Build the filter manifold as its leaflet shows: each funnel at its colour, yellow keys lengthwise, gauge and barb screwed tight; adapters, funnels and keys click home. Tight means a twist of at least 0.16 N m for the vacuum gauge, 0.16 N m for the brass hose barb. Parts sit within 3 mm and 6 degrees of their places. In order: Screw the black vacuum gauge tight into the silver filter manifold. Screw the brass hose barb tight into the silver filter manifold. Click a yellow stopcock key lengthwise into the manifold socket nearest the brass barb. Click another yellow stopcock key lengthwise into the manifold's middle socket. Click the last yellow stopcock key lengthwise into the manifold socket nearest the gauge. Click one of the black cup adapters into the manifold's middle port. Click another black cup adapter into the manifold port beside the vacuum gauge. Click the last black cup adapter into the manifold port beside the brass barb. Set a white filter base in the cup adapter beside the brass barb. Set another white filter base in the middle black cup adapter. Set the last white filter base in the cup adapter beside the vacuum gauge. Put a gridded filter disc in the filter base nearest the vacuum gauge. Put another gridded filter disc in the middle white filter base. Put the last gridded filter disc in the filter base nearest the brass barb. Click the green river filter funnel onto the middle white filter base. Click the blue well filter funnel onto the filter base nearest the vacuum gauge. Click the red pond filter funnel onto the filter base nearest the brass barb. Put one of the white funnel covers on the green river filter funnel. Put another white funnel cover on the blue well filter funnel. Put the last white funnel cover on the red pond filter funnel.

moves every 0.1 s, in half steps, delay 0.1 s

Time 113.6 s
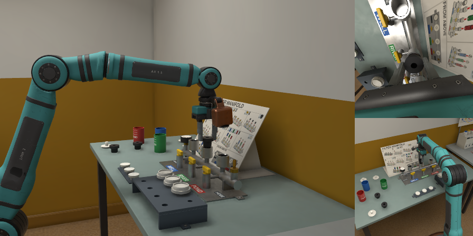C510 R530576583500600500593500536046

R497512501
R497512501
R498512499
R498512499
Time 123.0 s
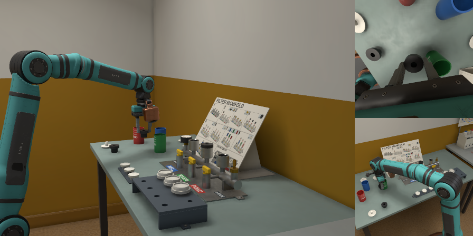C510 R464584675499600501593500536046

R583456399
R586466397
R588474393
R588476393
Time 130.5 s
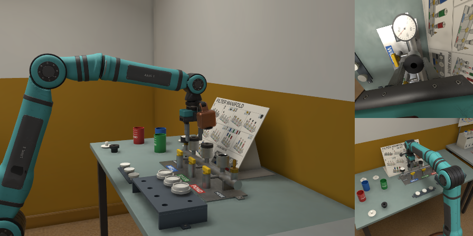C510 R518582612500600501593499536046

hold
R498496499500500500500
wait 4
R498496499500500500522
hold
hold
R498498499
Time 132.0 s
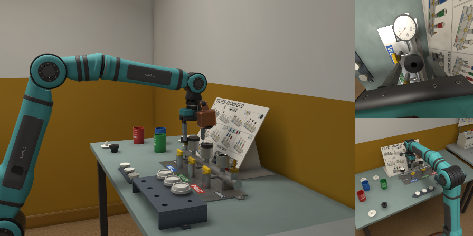C510 R518576612499600500594501535068

R462442523
R434472541
R412496557
R394516568
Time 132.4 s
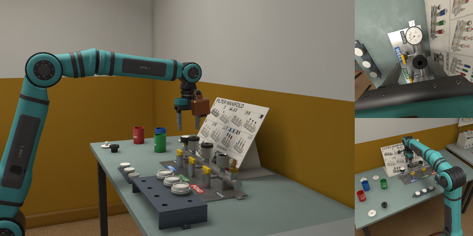C510 R509572618500600499593501536068

R390522572
R387524573
R387524573
R385524572
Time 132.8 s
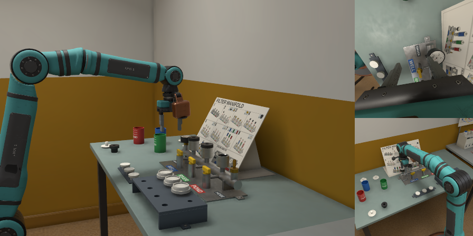C510 R489576631500600499593501536068

R385524572
R387524573502500501500
R387524573
R387524573
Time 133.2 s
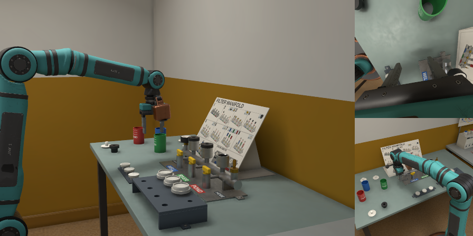C510 R470581644500600499593501536068

R387526573
R387526573
R387524573
R387524573
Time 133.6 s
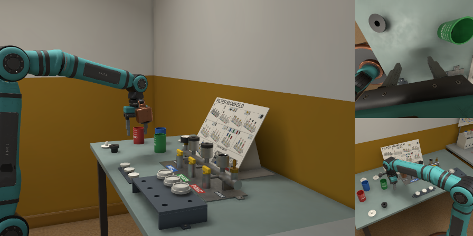C510 R450586657500600499593500536068

R388524571
R394526569
R402530562
R426536548
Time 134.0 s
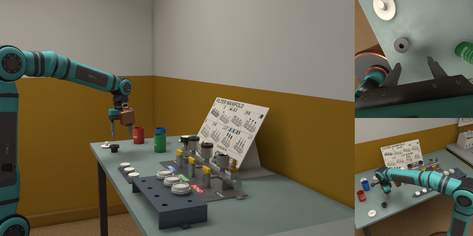C510 R431591669500600499593500536068

R451538530
R476526514
R489512503
hold
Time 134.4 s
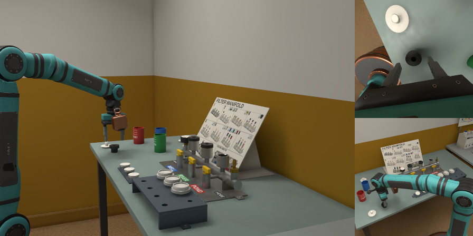C510 R425596673500600499593501536068

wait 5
R499498497
hold
hold
R499516497
R499534497
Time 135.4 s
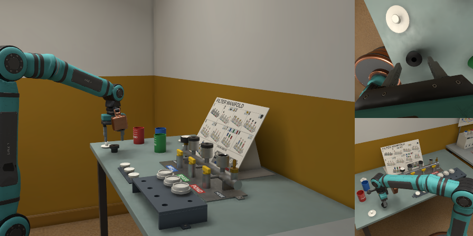C510 R425597673499600499593501536068

R500546496
R500540496
R499522497
hold
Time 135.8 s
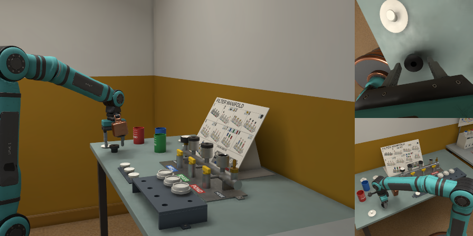C510 R425604673499600499593501536068

hold
hold
R499498497500500500470
hold
hold
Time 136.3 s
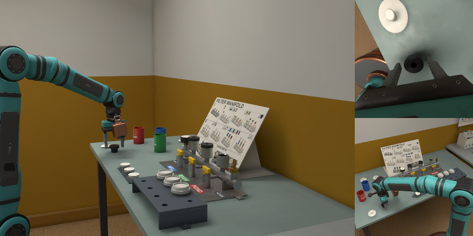C510 R425605673499600499593501536047

hold
hold
hold
hold
R498498499500500500490
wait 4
R504470493
R510444485
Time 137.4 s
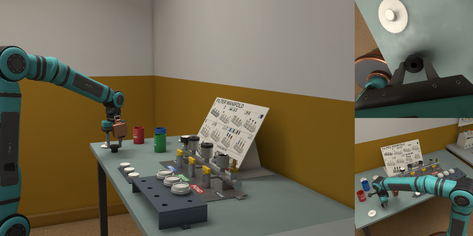C510 R425605673499600499593501536045

R532432463
R553440440
R576456419
R587464408
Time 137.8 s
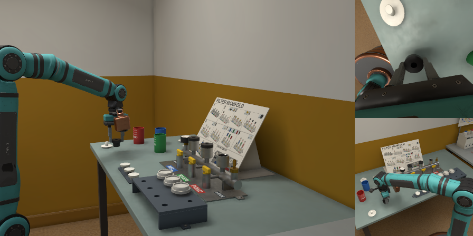C510 R431595667499600499593501536045

R592470402
R594472399
R594472399
R594470399
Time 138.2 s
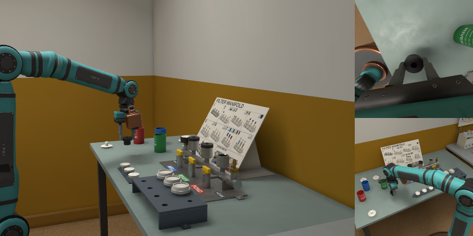C510 R448590650499600500593501536045

R594470399
R594470399
R594472399
R594472399
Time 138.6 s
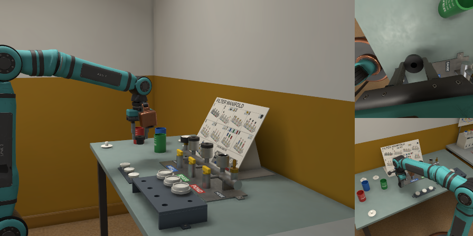C510 R464585633499600500593501536045

R594472399
R594472399
R594472399
R594472399
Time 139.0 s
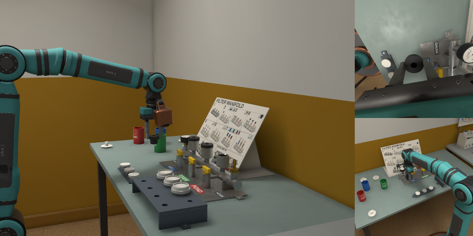C510 R481580615499600500593501536045

R596472400
R594470399
R593472401
R593472401
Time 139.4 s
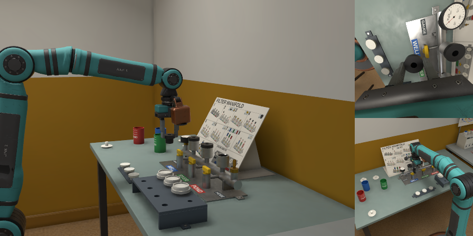C510 R498575598499600500593501536045

R595472402
R596472400
R594476399
R594480399
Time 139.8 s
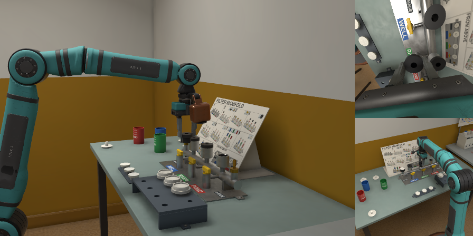C510 R514571581499600500593501536045

R593484401
R592490402
R587498408
R576508421
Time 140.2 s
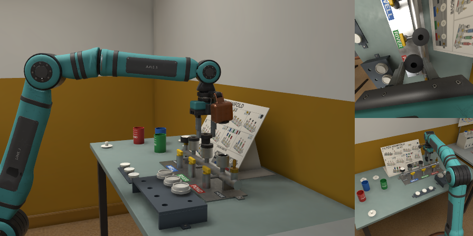C510 R531569563499600500593501536045

R552524442
R530534466
R512528486
hold
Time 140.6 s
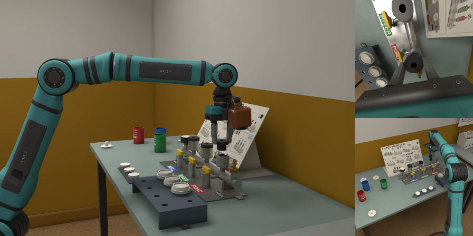C510 R541574553499600499593501536045

hold
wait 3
R496498503
R495498504
hold
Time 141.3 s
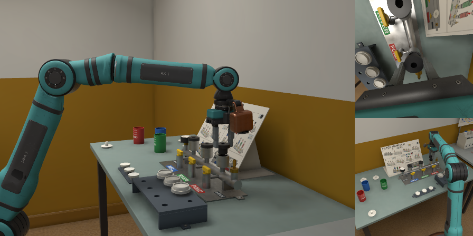C510 R541574553499600499593501536045

hold
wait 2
R499500502
R502502501
R502506501
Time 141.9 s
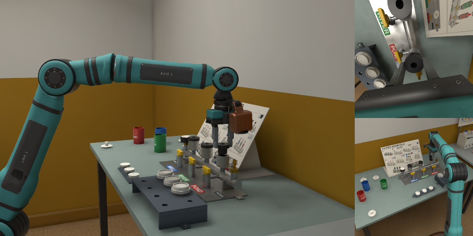C510 R541575553499600499593501536045

R499510502
R497512501
R497512501
R497510501
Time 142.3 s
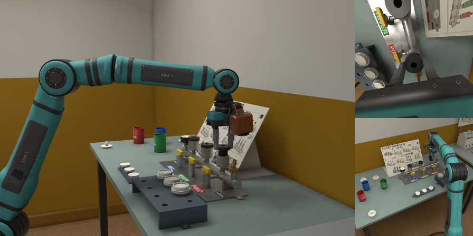C510 R541577553499600499593501536045

R497512501
R499512502
R497510501
R497510501
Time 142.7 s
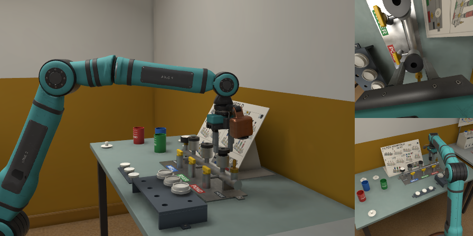C510 R541579553499600499593501536045

R497512501
R499512502
R499512502
R499514502
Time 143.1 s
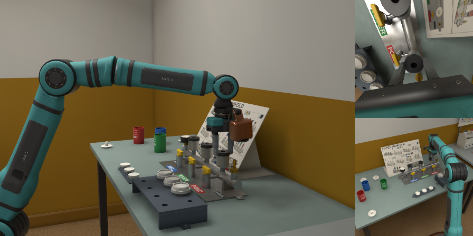C510 R541581553499600499593501536045

R499520502
R499524502
R499528502
R499532502
R499536502
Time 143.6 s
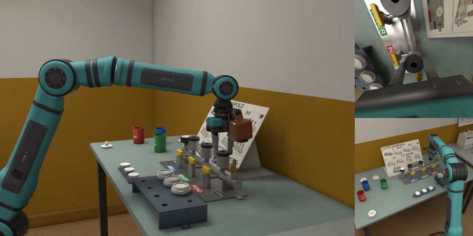C510 R541581553500600499593501536045

R499538502
R499498502500500500500
hold
hold
hold
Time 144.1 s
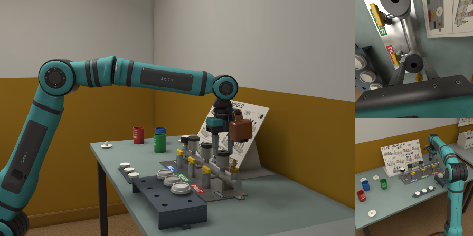C510 R541581553500600499593501536045

hold
hold
R497496501
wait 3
R497496501500500500523
hold
hold
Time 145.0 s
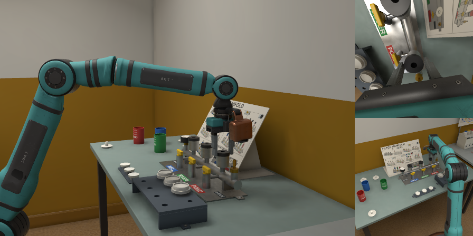C510 R541581553500600499593501536068

hold
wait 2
R497472501500500500508
R496448498
R487436486
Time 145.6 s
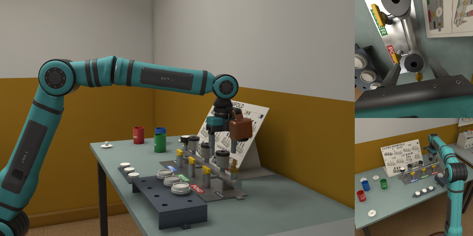C510 R541578553499600499593501536076

R472446471
R454472447502500501500
R437494427
R427514412
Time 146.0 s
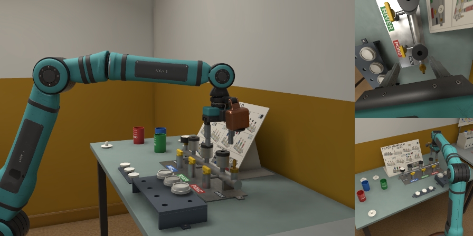C510 R534572545499600500593501536076

R422520405
R420524404
R420524404
R419524406
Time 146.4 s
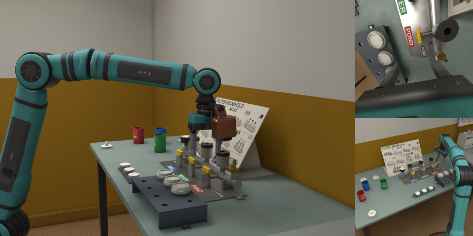C510 R521576528499600501593500536076

R419524406498500499500
R424526410
R432530420
R450536441
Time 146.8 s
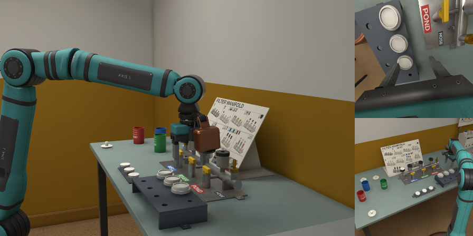C510 R508581512500600501593500536076

R467538464
R482526483
hold
hold
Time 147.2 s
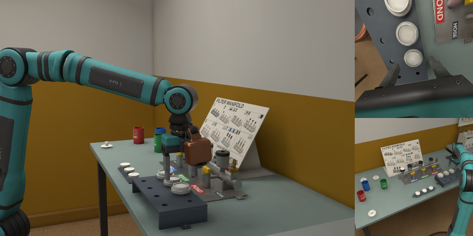C510 R504587507500600500593500536076

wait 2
R499520502
R500542500
R498554499
R498546499
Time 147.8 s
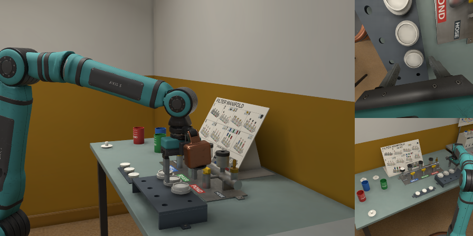C510 R504591507499600500593501536076

R497526501
hold
hold
hold
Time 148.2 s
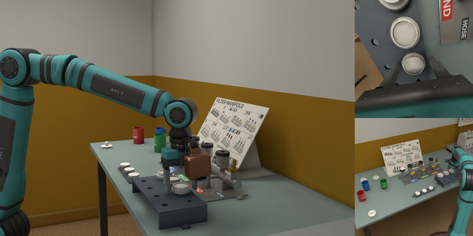C510 R504596507500600500593500536076

R497498501500500500477
hold
hold
R497498501500500500494
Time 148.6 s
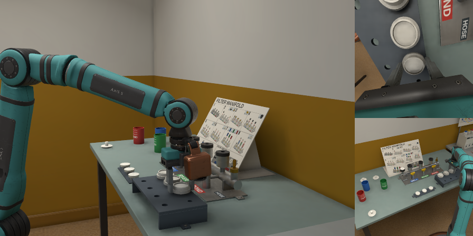C510 R504596507499600500593501536056

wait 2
R499470502
R499442502
R502408505
R507396513
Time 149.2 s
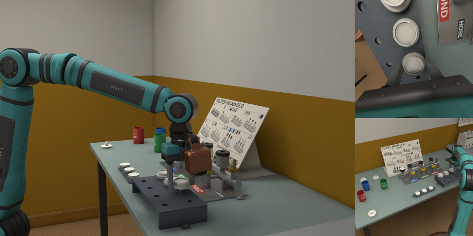C510 R504589507499600500593501536056

R521404532
R539422553
R557442575
R568452588
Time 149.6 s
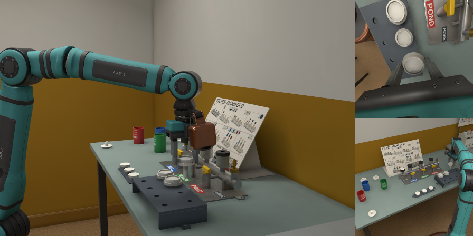C510 R510574515499600500593501536056

R572458594
R572458597
R572458597
R572458597
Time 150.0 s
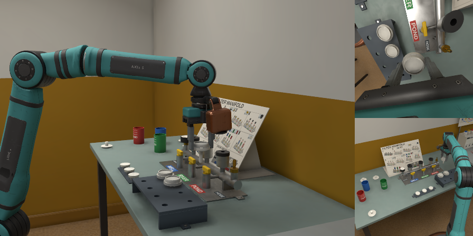C510 R525566533499600500593501536056

R572460597
R570462593
R562476582
R550492566
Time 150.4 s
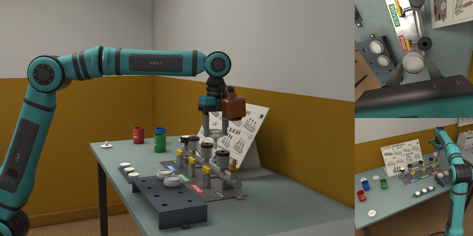C510 R536561547499600500593501536056

R532516545
R519530528
R507526513
hold
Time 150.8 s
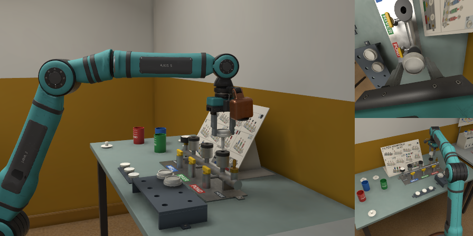C510 R541565553499600500593501536056

hold
hold
R497498501
R497500501
R497502501
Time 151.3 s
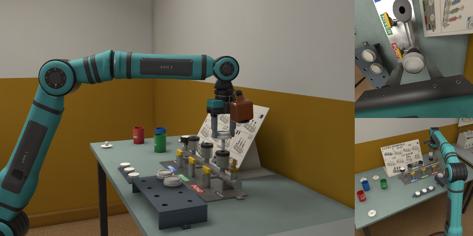C510 R541566553499600500593501536056

R497506501
R497510501
R497512501
R497512501
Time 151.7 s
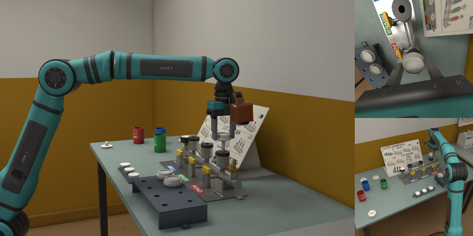C510 R541568553499600500593501536056

R497510501
R497510501
R497510501
R497510501
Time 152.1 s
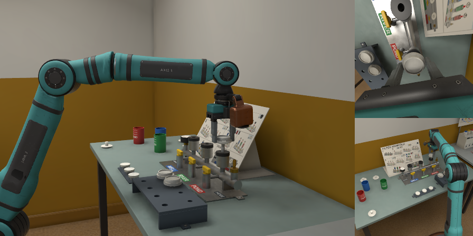C510 R541570553499600500593501536056

R499510502
R497512501
R496512503
R497512501
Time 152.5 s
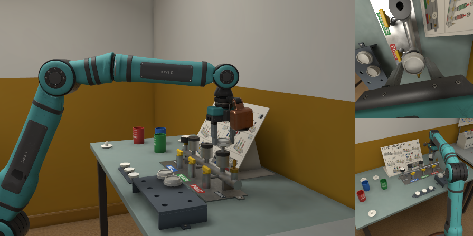C510 R541573553499600500593501536056

R499510502
R499510502
R497510501
R497510501
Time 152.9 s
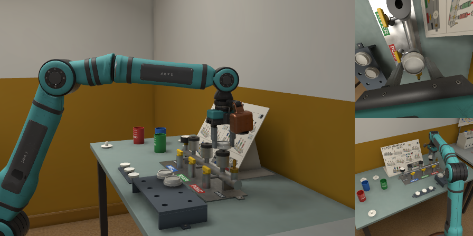C510 R541575553499600500593501536056

R497510501
R497512501
R497512501
R497508501
